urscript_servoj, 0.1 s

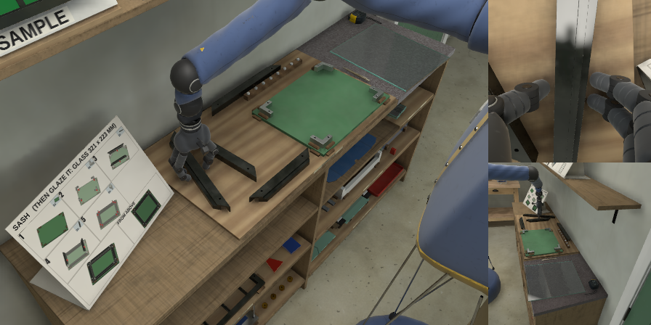R joints 91 8 -116 76 -64 6 96, 835 62 36, 0 0 -100, 44 90 0, 49, tips 0 -37 176, 15 34 178, -15 35 178. Torso joints 829. Base. Camera 162 823 1124, 37 -58 -73, -84 -54 0
servoj([1.5805, 0.1317, -2.0270, 1.3286, -1.1251, 0.1075, 1.6788])
rq_move(174)
set_thumb([0.000, -0.037, 0.176])
set_index([0.015, 0.034, 0.178])
set_middle([-0.015, 0.035, 0.178])
set_torso([0.829])
set_base([0.000, 0.000, 0.0000])

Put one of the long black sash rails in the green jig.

servoj([1.5799, 0.1325, -2.0267, 1.3296, -1.1230, 0.1061, 1.6793])
rq_move(185)
set_thumb([0.000, -0.032, 0.176])
set_index([0.015, 0.031, 0.178])
set_middle([-0.015, 0.031, 0.178])
set_base([0.000, 0.000, -0.0001])
